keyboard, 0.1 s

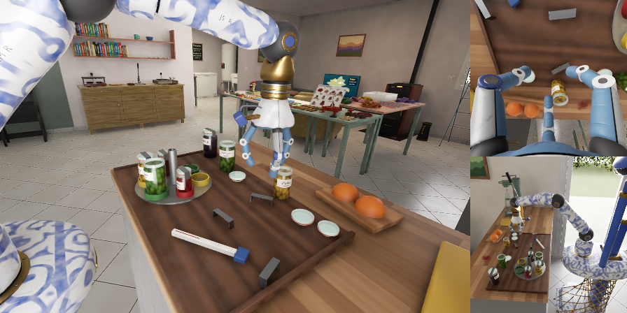R 83 217 490, -1 100 0, -13 0 99, 64, tips 0 -40 146, 35 20 146, -35 20 147. Base. Camera 366, 1 38 93, 100 -3 0

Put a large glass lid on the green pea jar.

> d16 f15 s4
